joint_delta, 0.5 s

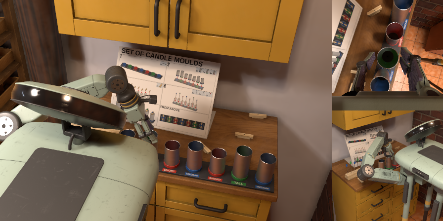R joints -76 108 50 128 46 82 10, 531 -77 135, 12 -41 -90, -97 -26 -1, 64. Torso joints 612. Camera -478 -339 1017, 78 16 -60, 22 -97 3

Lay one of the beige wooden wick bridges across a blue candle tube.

R502511489484486509502500
